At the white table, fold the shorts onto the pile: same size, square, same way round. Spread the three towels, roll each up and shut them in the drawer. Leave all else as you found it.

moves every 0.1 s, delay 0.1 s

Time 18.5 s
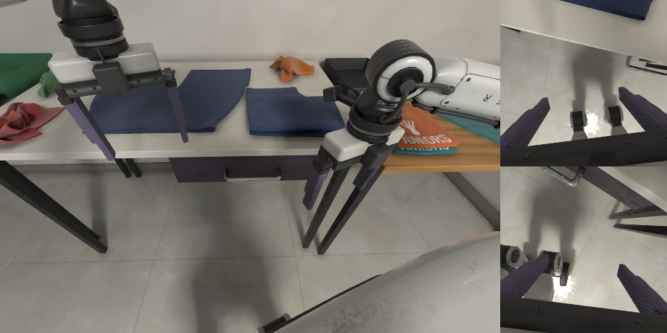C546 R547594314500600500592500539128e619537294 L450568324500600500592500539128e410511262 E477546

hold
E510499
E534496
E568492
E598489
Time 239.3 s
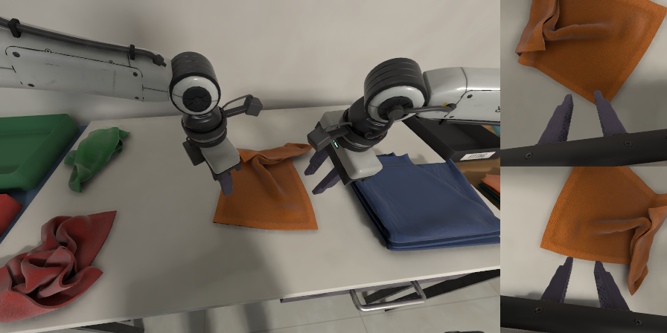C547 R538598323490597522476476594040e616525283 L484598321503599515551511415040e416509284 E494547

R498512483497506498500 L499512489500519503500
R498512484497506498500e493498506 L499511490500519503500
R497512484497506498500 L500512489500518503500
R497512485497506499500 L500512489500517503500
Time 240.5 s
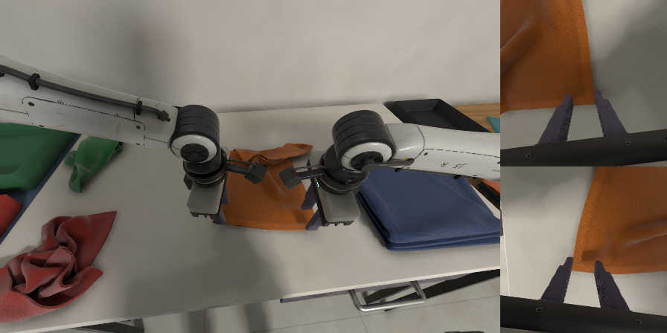C547 R536611306499599513496487599040e610555287 L484611310502599514487514402040e415514286 E494547

L499500501500500500500
hold
L500500500
R499501500500500501500 L500501500
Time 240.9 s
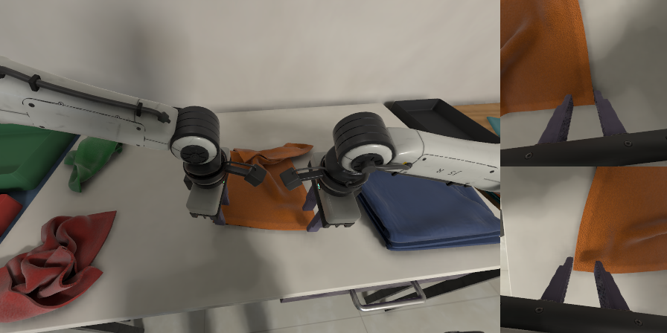C547 R536610306499599514496486599040e610555287 L484610310502599514487514402040e415514285 E494547

R497506500499500505500 L500506499499500500500
R496511500499499508500 L500511499
R496512500499498509500 L501513499499500500500
R496511499499499508500 L501512499499500500500
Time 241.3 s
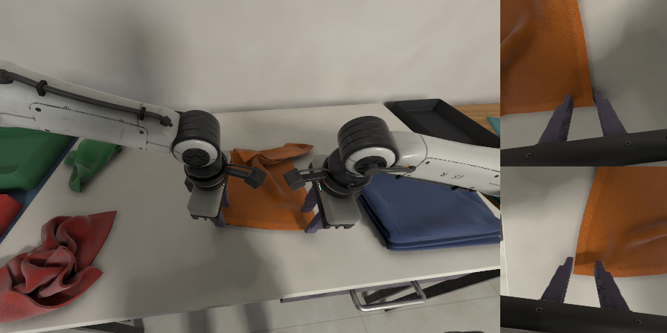C547 R535613306493599512496487599040e613556284 L484613310502599513487513402040e415516286 E494547

R497506500499500505500
R499502500 L500502500
hold
hold
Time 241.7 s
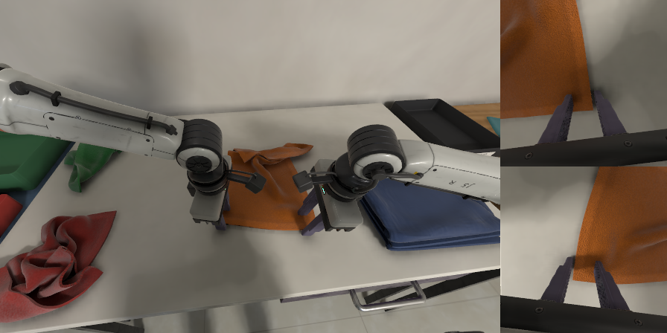C547 R534616306485598511496488599040e616557280 L484616310502599512487512402040e416518287 E494547

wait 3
R500502500 L500501500
hold
L500502500
hold
R500502500500500500494 L500502500500500500494
R500502501 L500502501
R500502502501500500490 L500502503501500500487
R499502504502500500490 L500502504502500500500
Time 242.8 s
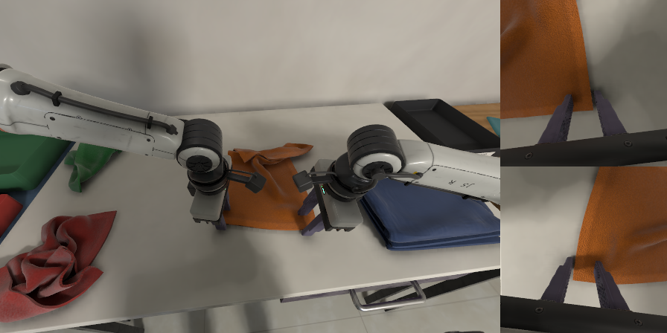C547 R534616307486598511496488599030e616557280 L484616310502599512487512402027e416518287 E494547

R499502505503500501490 L501501506503500500492
R499501507504500501500 L501501507504500499500
R499501508505500500490 L501501505504500499494
R499501507505500500500 L500501505504500500500
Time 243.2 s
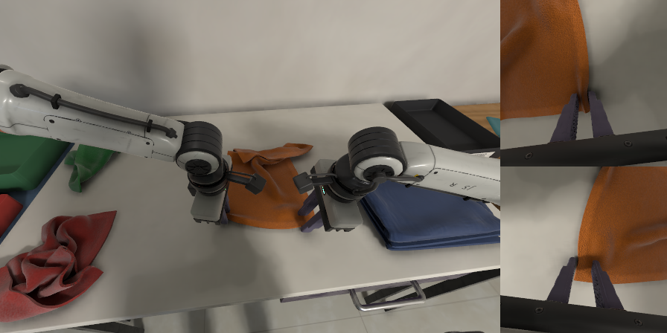C547 R534616308485598514496485599030e616557280 L484616312502599516487516402013e416518287 E494547

R499501508506500501500 L500501505504500500495
R500501506506500501500 L500501506505500499500
R500501508507500501500 L501501505505500499495
R500501506505500500500 L501501505504500499500
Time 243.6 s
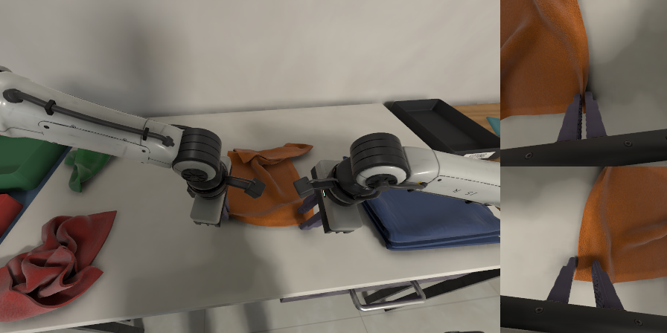C547 R534615309485597521496478598028e617557280 L484616313503597523487523403004e416517287 E494547

R500501503502500500490
R500501503501500500490 L500501501501500500500
R500501503501500501490
hold
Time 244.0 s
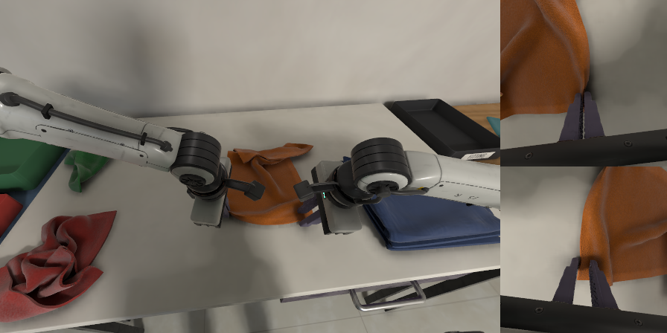C547 R534615310485596524496475597021e617558279 L484616314503597525487526404004e416517287 E494547

R500501502501500500493 L500502501
R500500500500500500495
R500500500500500500495
R500500501500500500495
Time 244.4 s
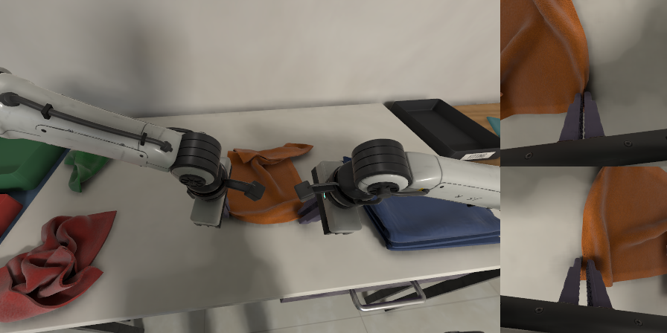C547 R534615310484596525496474597005e617558279 L484616314503597525487525404004e416517287 E494547

R500501500
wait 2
R500500501 L500500502
R500492503501500500500 L500492502502499500500
R500482507503499500500 L500481503504497500500
R500472511505498500500 L500471504505495500500
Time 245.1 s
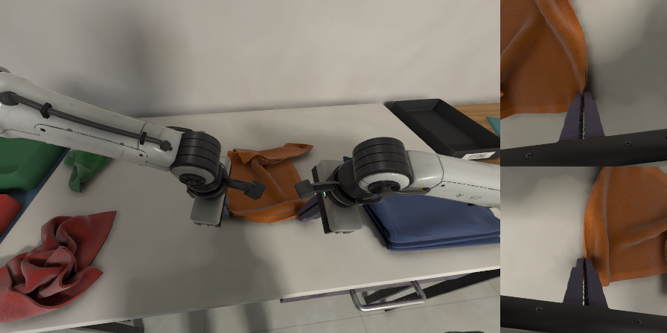C547 R533613311484595526496473596003e617556279 L484614314503596527488527405004e415514286 E494547

R500466514506497500500 L499465506506495499500
R499465516506497500500 L498464508506495499500e497478490
R498466518506498500500 L498465509507494500500
R497468520507498501500 L499467510507495500500
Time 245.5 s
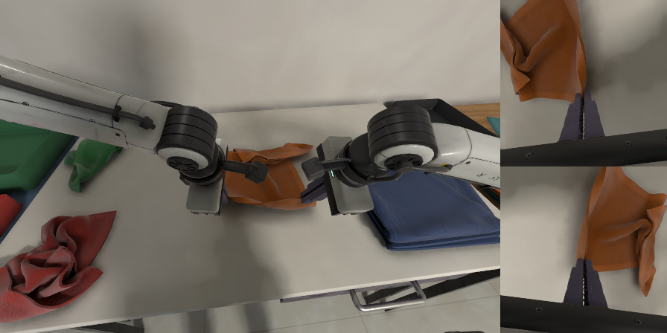C547 R533600317483593532492466594003e617552281 L484601317502594534495534406004e414508283 E494547

R497470521507498501500 L498469512507496500500
R496471522507498501500 L496470515507496500500
R495471523506498501500e495487507 L494471517507496501500
R494471525506498501500 L494471519507497501500
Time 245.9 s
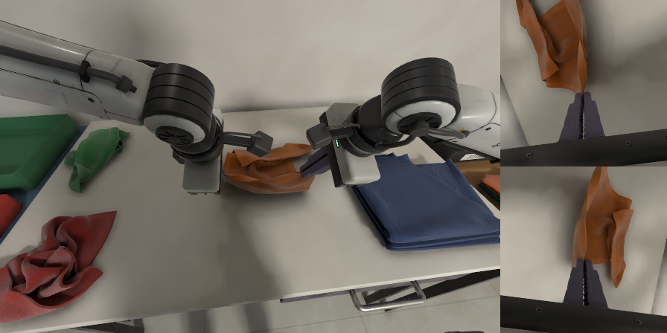C547 R532587326481589541490457590003e615548283 L483587322499590544501544410004e414501279 E494547

R493472526507498501500 L493472521507496501500
R492473527507498501500 L492473522507496500500e499490492
R492474528507499501500 L492473523507496500500e499490492
R491474528507498501500 L492473524507497500500e500492493
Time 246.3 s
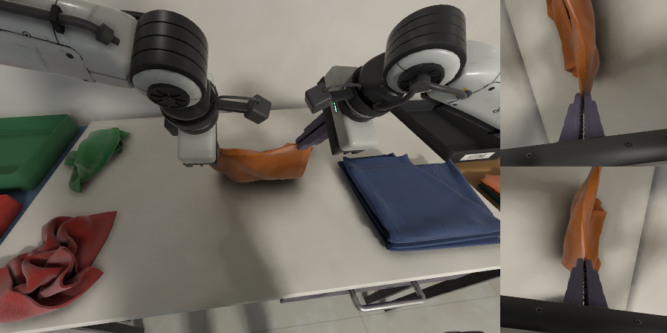C547 R529575337478585548488449585003e612544287 L480575331496585552505552415004e413497276 E494547

R491474528507498501500 L492474524507496501500
R491474528507498501500 L491474524508496501500
R491474529507498501500 L492474525508497500500
R492475529507498501500 L492474525507497500500
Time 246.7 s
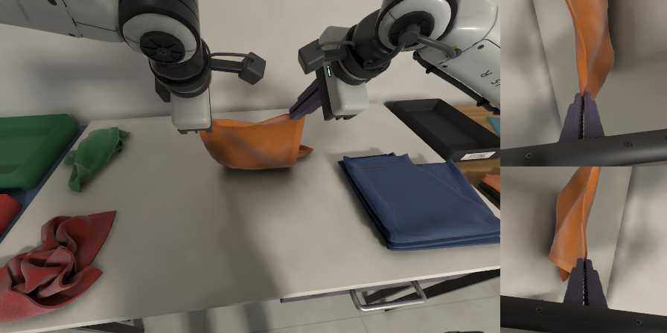C547 R525562350475579557486439578003e606540292 L476562342492579561509562422004e413493273 E494547

R492475528507499501500 L492474524507496501500
R492474528507499501500 L492474523507496501500
R492474528507498502500 L493474523507497501500e506493498
R492475528507497502500 L493475523507497501500e507493498
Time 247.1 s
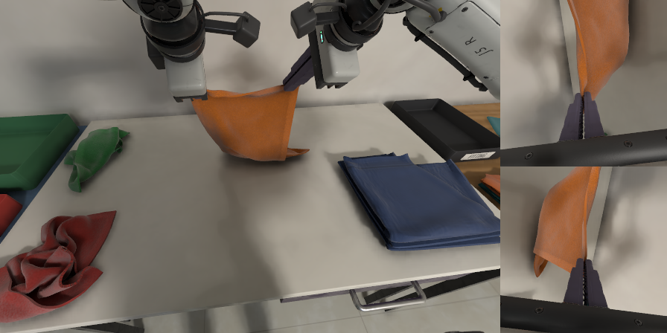C547 R521552361473574562485433573003e601537295 L473552352488574567513568428004e414492273 E494547

R492475527506498502500 L493475523506497501500e507495499
R492475528506498502500 L492476524506497502500
R491475529506498501500 L492475524506497502500
R492476529506498501500 L492475524507497501500
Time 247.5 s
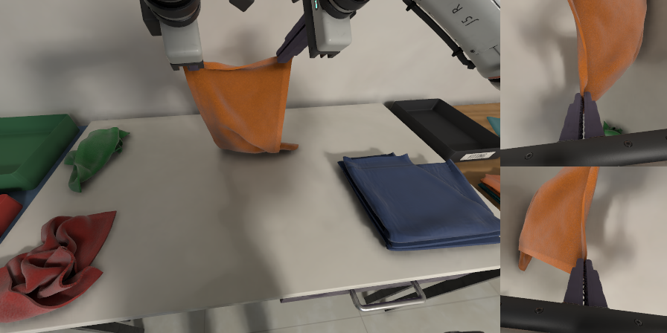C547 R518541373469567567485427566003e596534298 L469541362484567572514574434004e417490273 E494547

R492476529506498502500 L492476524507497501500
R492477529507498502500 L492477525506497501500
R491477529507498502500 L492476526506497502500
R491477529506498501500 L492476525507497502500e513498503
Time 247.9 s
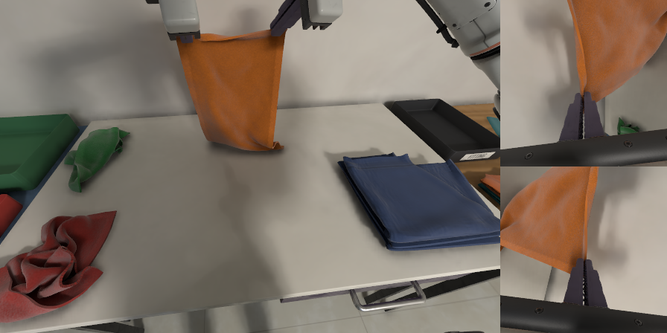C547 R514531386465561572484421559003e589530301 L466531372479561576516579441004e421490274 E494547

R492477529506498501500 L492478524507497501500e513499503
R493481523505498501500 L494481520506498501500e511501504
R495487517504499501500 L496487515504498501500e508502504
R498493509 L498493508e505500502
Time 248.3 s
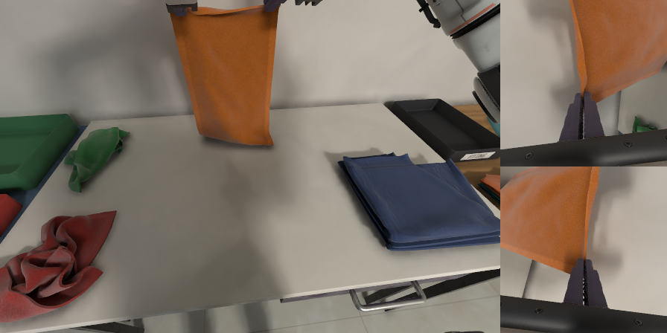C547 R511522398462555575483417553003e581526303 L463521383475554580516584448004e426490276 E494547

hold
L500499500
R500500500
hold
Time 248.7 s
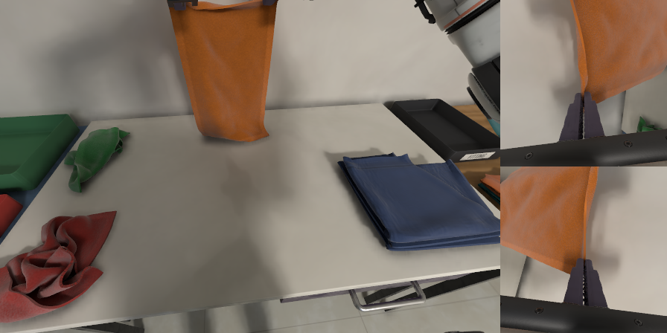C547 R510520400462553576484415551003e579525303 L462520385474553581516585450004e428490276 E494547

hold
hold
B499500499
B491500489
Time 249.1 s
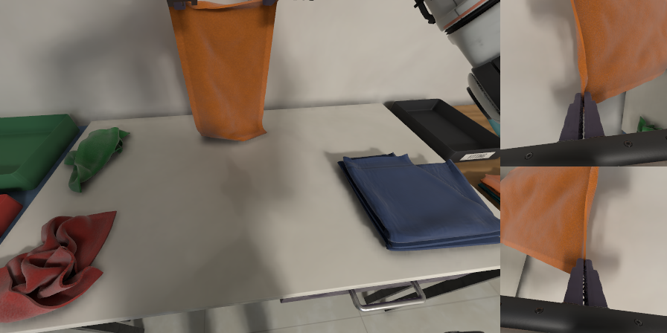C547 R510520400462553576484415551003e579525303 L462520385474553581516585450004e428490276 E494547

B476501473
R503498497 L503498498 B461501457
B452502448
R503498498 L502498498 B452502448
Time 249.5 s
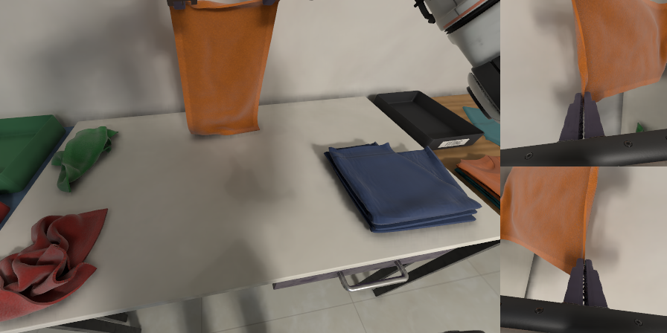C547 R510520400462553576484416551003e579525303 L462520385474553581517585450004e428490276 E494547

B461502457
R498501501 B476501473
R497502502 L498502502500501500500
R496503503 L497502503
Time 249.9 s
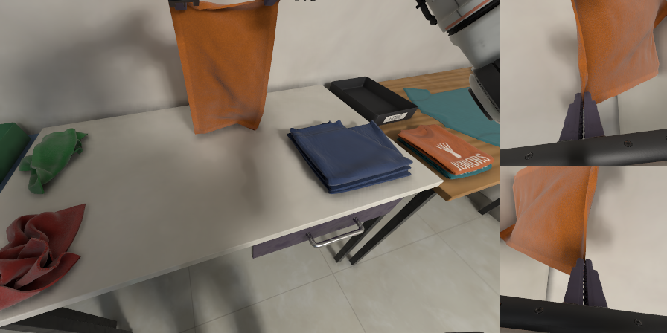C547 R510520400461552576484415550003e579526304 L462519385473552581516585450004e428490277 E494547

L497502502
hold
hold
L501499500
